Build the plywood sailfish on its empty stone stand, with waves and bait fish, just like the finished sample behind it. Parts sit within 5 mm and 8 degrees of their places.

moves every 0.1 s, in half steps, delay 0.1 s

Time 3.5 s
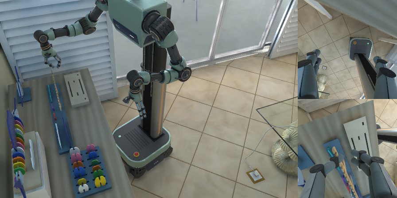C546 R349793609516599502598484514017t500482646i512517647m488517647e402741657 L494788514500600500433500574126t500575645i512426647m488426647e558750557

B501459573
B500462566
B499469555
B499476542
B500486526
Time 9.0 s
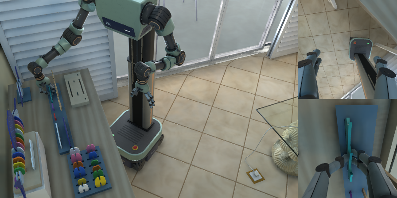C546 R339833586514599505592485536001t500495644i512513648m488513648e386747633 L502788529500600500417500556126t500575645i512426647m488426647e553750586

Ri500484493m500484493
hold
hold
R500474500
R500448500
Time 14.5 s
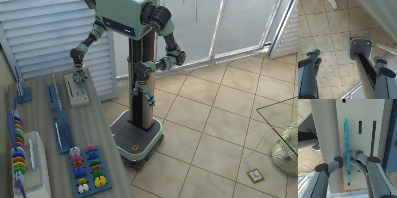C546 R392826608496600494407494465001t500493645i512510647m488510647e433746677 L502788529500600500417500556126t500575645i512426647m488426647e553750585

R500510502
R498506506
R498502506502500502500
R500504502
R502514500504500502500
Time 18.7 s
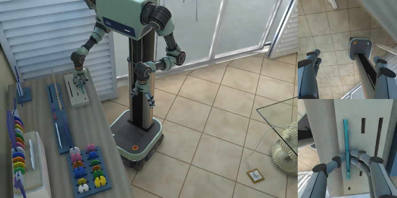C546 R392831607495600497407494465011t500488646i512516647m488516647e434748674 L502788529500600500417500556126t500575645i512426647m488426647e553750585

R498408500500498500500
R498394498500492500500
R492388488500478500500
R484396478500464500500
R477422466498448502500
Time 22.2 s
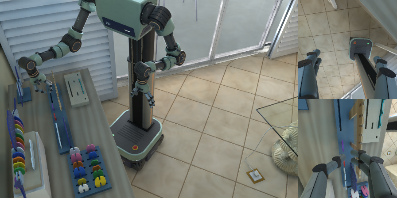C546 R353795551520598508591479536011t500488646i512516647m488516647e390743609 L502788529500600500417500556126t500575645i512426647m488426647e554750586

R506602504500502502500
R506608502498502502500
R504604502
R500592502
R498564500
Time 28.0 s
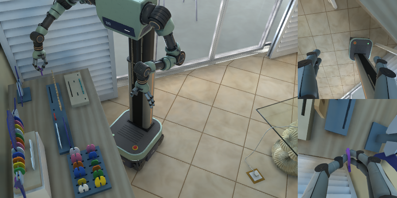C546 R320810625492597477424480438001t500493644i512511647m488511646e371711686 L502788529500600500417500556126t500575645i512426647m488426647e553750585

hold
B500507495
B499518486
B499533475
B499544466
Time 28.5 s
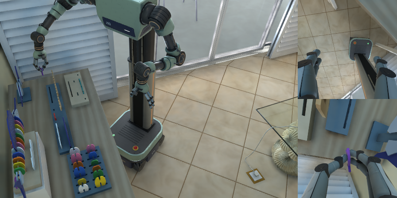C546 R323811627492597478423480440001t500493644i512511647m488511646e379710687 L502788527501600500419501558126t500575645i512426647m488426647e558750579

B499556458
B499562454
B499567450
B500567449
B500565450
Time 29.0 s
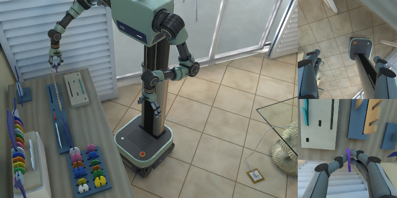C546 R353810634488597479415479452001t500493644i512511647m488511646e418711685 L514788507500600500429500570126t500575645i512426647m488426647e576750550

B500560453
B499552459
B499541468
B499530477
B499517487
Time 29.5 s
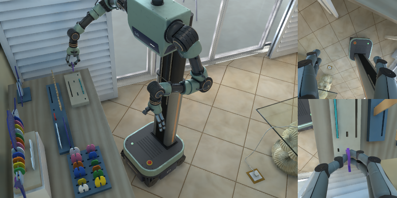C546 R379810637485597482409479465001t500493644i512511647m488511646e447711679 L519788487500600500440499580126t500575645i512426647m488426647e586750524

hold
hold
hold
hold
hold
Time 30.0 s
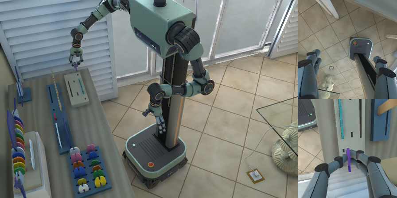C546 R380811638485597481408480467001t500493644i512511647m488511646e449711679 L518788487500600500441500581126t500575645i512426647m488426647e587750523

hold
hold
hold
hold
R496506508502500488500
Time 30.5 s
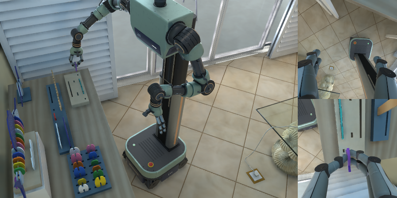C546 R381810638485597482408480467001t500493644i512511647m488511646e449711679 L519788486500600500441500581126t500575645i512426647m488426647e587750523

R494514512504500480500
R496538506502502484500
R502556502
R504546498500500498500
hold
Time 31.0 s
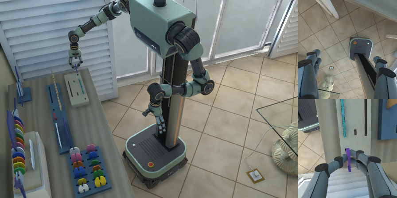C546 R380819639495598483406490467001t500493644i512511647m488511646e450725669 L519788486500600500441500581126t500575645i512426647m488426647e587750523

R502500500
hold
hold
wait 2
R502496498
hold
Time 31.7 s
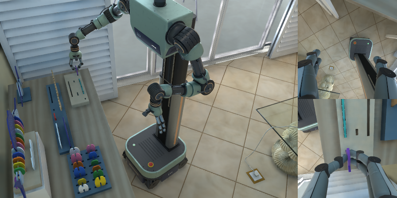C546 R380820639495598483406490467001t500493644i512511647m488511646e450725669 L519788486500600500441500581126t500575645i512426647m488426647e587750523

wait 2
R502500502
R502502504
R502506502
R502508500
R502506502
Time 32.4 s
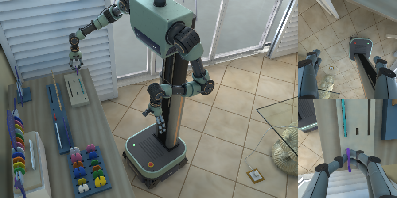C546 R380822640495598483406490467001t500493644i512511647m488511646e450726668 L519788486500600500441500581126t500575645i512426647m488426647e587750523

R500502506500500502500
R500500504502500502500
R502500500504500502500
R504500496506500502500
R504500496508500504500
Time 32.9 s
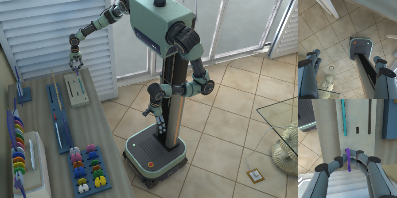C546 R380822640494599485406489466001t500493644i512511647m488511646e451727668 L519788486500600500441500581126t500575645i512426647m488426647e587750523

R506500494508500504500
R506500492508500504500
R506502492510500502500
R504504492510500502500
R502514494
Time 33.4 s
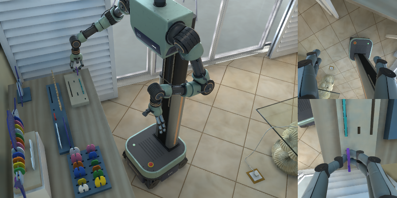C546 R380823639491599493407489465001t500493644i512511647m488511646e452729666 L519788486500600500441500581126t500575645i512426647m488426647e587750523

R502526496502500502500
R504522498
hold
R502498500
hold
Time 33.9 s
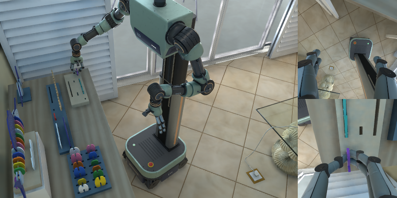C546 R381827638491599494407489465001t500493644i512511647m488511646e453732664 L519788486500600500441500581126t500575645i512426647m488426647e587750523

Rt500494501i500507500m500506500
Rt500490501i500511499m500511499
Rt500487501
Rt500494501i500506500m500506500
Rt500501500i500499500m500499501
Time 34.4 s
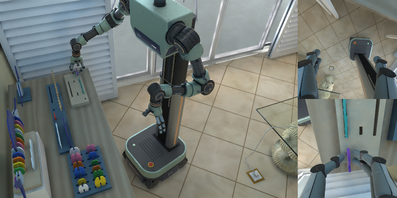C546 R381827638491599494407489465022t500482645i512521646m488521645e453732664 L519788486500600500441500581126t500575645i512426647m488426647e587750523

Rt500505500i500496501m500496501
Rt500505500m500496501
hold
hold
Ri500499500
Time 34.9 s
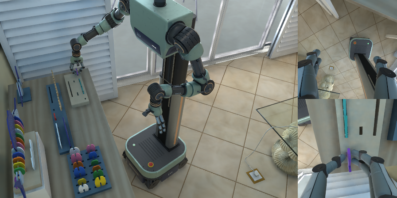C546 R381827638491599494407489465013t500487646i512517647m488517647e453732664 L519788486500600500441500581126t500575645i512426647m488426647e587750523

hold
hold
hold
hold
hold
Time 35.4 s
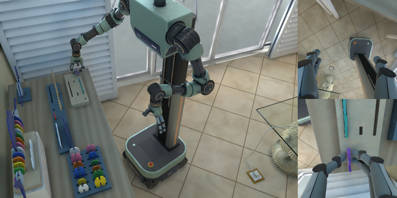C546 R381827638491599494407489465012t500487646i512516647m488517647e453732664 L519788486500600500441500581126t500575645i512426647m488426647e587750523

hold
hold
hold
hold
hold
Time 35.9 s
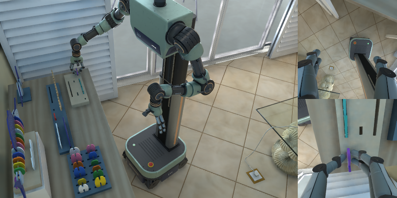C546 R381827638491599494407489465012t500487646i512516647m488517647e453732664 L519788486500600500441500581126t500575645i512426647m488426647e587750523

hold
R498460500
R498424498500496500500
R504418486500476502500
R514436476498454502500
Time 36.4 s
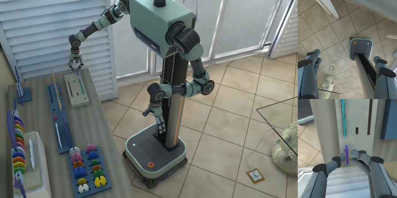C546 R380816637490599494409488460012t500487646i512516647m488517647e451724671 L519788486500600500441500581126t500575645i512426647m488426647e587750523

R519456468498438502500
R519468464498430502500
R519476462498426502500
R519478464498426502500
R519478464498428502500
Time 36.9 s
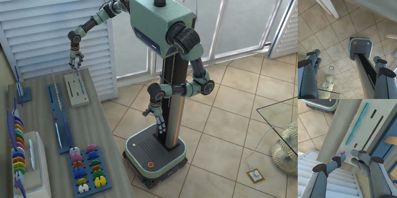C546 R384808629494599487448486416012t500487646i512516647m488517647e450718674 L519788486500600500441500581126t500575645i512426647m488426647e587750523

R519476462498426502500
R519478464498426500500
R519478464496426500500
R519478464496428500500
R519476462496428500500
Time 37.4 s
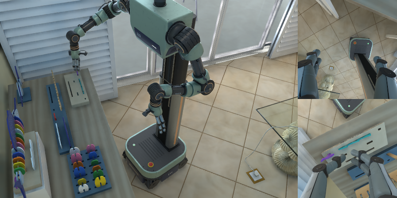C546 R389803619503599484510483402012t500487646i512516647m488517647e449720672 L519788486500600500441500581126t500575645i512426647m488426647e587750523

R519476462496428500500
R519478462498428500500
R519478462498426500500
R519478462498426500500
R519478464496428498500
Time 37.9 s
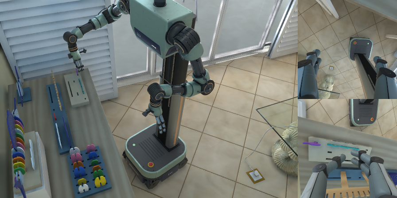C546 R393798610514598487568481429012t500487646i512516647m488517647e448728665 L519788486500600500441500581126t500575645i512426647m488426647e587750523

R519478464498430498500
R517480466498436498500
R514482472498446498500
R508490484498468500500
R504494494
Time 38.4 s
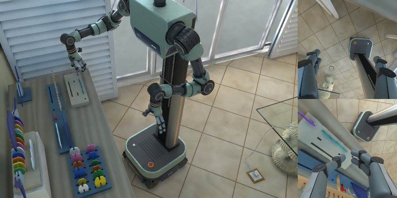C546 R397794602520598493593479470012t500487646i512516647m488517647e447735656 L519788486500600500441500581126t500575645i512426647m488426647e587750523

hold
hold
hold
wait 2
R504500502
hold
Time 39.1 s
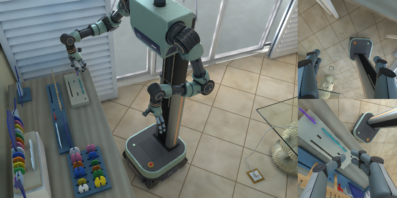C546 R397794602520598493593479470012t500487646i512516647m488517647e448735656 L519788486500600500441500581126t500575645i512426647m488426647e587750523

hold
hold
B500498503
B501494511
B503488524
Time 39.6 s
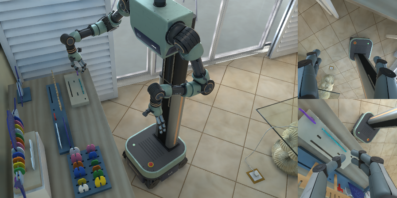C546 R396794602520598493593479471012t500487646i512516647m488517647e446735656 L520788487500600500440500580126t500575645i512426647m488426647e587750524

B506481537
B507474549
B509469559
B510464568
B512461575
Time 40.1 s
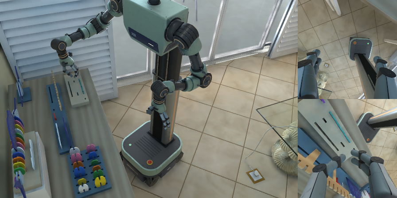C546 R383794585521598497597479489012t500487646i512516647m488517647e422735647 L525788494500600500426500568126t500575645i512426647m488426647e584750542

B512459578
B513459581
B513458581
B513460578
B512461576
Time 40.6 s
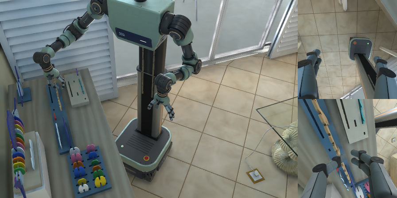C546 R368794554521598503596479516012t500487646i512516647m488517647e388735625 L530788507500600500410500544126t500575645i512426647m488426647e573750570

B511466568
B509469561
B507474549
B505481537
B503487525
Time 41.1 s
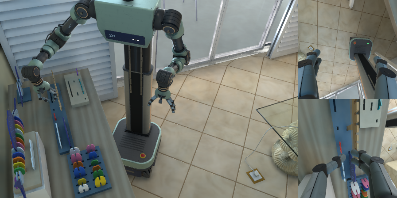C546 R363794531520598507591479535012t500487646i512516647m488517647e369735604 L530788516500600500403500526126t500575645i512426647m488426647e562750587

B501494513
hold
hold
hold
hold
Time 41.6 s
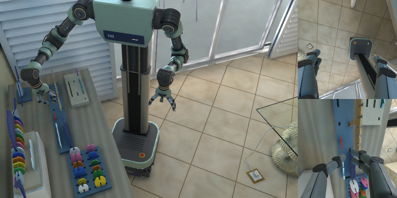C546 R363794528519598508590479537012t500487646i512516647m488517647e367735602 L532788518500600500403500524126t500575645i512426647m488426647e560750589

hold
hold
hold
hold
R498532510500502500500
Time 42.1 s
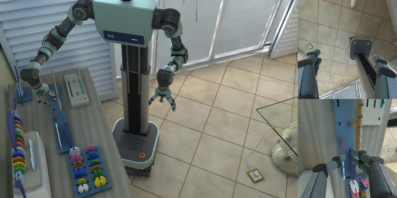C546 R363794528520598508590479537012t500487646i512516647m488517647e367735602 L531788517500600500403500524126t500575645i512426647m488426647e560750589

R492568518
R494584516
R498578506500502502500
R500572500
R502570502
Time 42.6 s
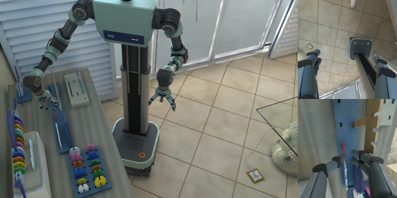C546 R361813530520598508591479535012t500487646i512516647m488517647e375742600 L531788517500600500403500524126t500575645i512426647m488426647e560750589

R502568502
R500562500
R498546500
R498532502
R498512500
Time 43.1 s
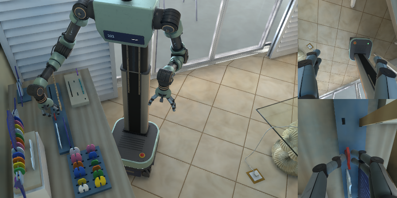C546 R361827530520598508591479535012t500487646i512516647m488517647e381746595 L531788517500600500403500524126t500575645i512426647m488426647e560750589

R500504502
hold
hold
Rt500510496i500495500m500495500
hold
hold
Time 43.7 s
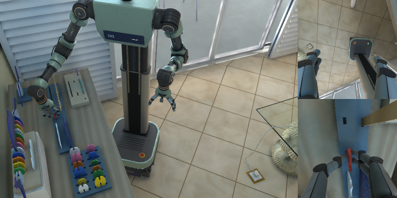C546 R361828530519598508591479535003t500494643i512514647m488514647e381746594 L531788517500600500403500524126t500575645i512426647m488426647e560750589

Rt500507498i500496500m500496500
Rt500508497i500494498m500493499
Ri500492497m500491498
Ri500489496m500489497
Ri500488495m500487495
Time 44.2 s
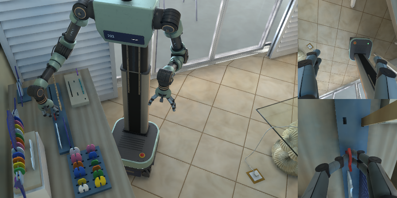C546 R361828530519598507591479535001t500495644i512513647m488513648e381746595 L531788517500600500403500524126t500575645i512426647m488426647e560750589

Ri500487494m500487494
hold
hold
hold
R502470502
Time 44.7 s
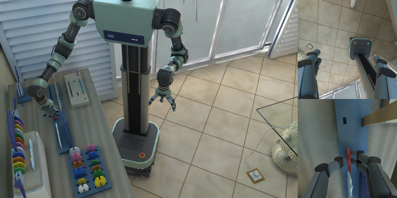C546 R361828530519598507591479535001t500494644i512512647m488511647e381746595 L531788517500600500403500524126t500575645i512426647m488426647e560750589

R502440502
R500416502
R500408500500502500500
R500400490500514498500
R498402480502528498500
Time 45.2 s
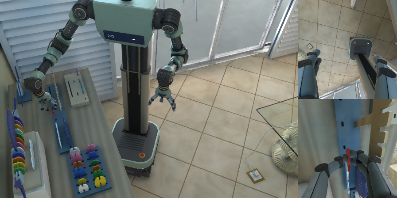C546 R361808529519598507592480532001t500493644i512511646m488511647e373740601 L531788517500600500403500524126t500575645i512426647m488426647e560750589

R495430464502548498500
R491464454504564500500
R493488448504572500500
R495492450504574500500
R501494458502572498500
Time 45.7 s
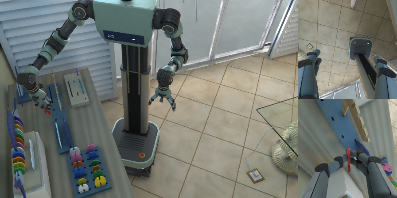C546 R359798518521598499596479480001t500493644i512511646m488511647e370738594 L531788517500600500403500524126t500575645i512426647m488426647e560750589

R509494466502572498500
R516496476502572500500
R524494482502574500500
R532494489502574498500
R538494497502572496500
